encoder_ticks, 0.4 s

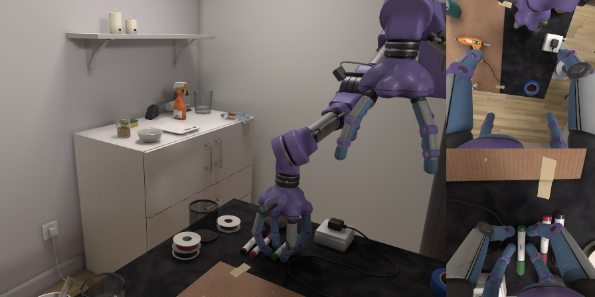R joints 57 -2 23 26 -92 156, 768 -235 769, 5 0 -100, -61 -79 -3, 40, tips 0 -30 179, 30 0 178, 0 30 179, -29 0 179. L joints 72 -23 38 50 -144 139, 737 -19 1087, 0 0 -100, -46 -89 0, 195, tips 0 110 179, 110 0 179, 0 -110 179, -110 0 179. Camera 1513 238 1306, -70 -65 -29, -68 73 2
2696,2028,2304,2348,1006,3828,40,0,-30,179,30,0,178,0,30,179,-29,0,179,2869,1786,2475,2612,410,3627,195,0,110,179,110,0,179,0,-110,179,-110,0,179

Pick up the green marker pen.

2698,2028,2296,2345,1014,3824,31,0,-25,179,26,0,178,0,25,179,-24,0,179,2870,1786,2473,2611,412,3626,195,0,110,179,110,0,179,0,-110,179,-110,0,179
